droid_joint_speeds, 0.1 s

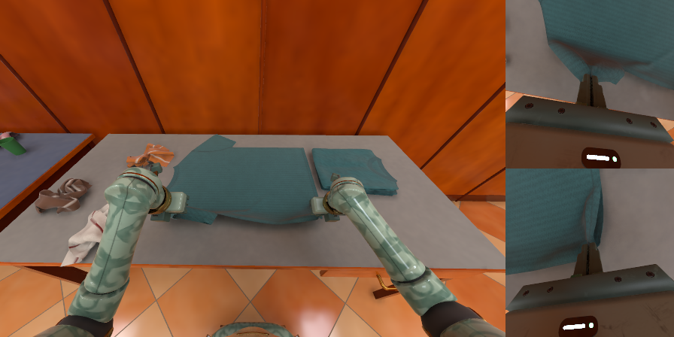R joints 21 27 -23 111 62 -117 70, 466 -240 826, 31 0 -95, -1 -100 0, 2. L joints 18 16 -12 131 82 -156 90, 425 229 915, 36 0 -93, 1 -100 0, 2. Torso joints 334. Base. Head 0 45. Camera 149 0 1373, 71 0 -71, 0 -100 0

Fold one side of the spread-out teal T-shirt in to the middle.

[0.12, -0.06, 0.01, -0.13, 0.19, -0.22, 0.10, 1.00, 0.53, 0.42, -0.40, -0.29, 0.51, 0.07, 0.48, 1.00, 0.003, 0.000, 0.000, 0.00, 0.00, 0.00]
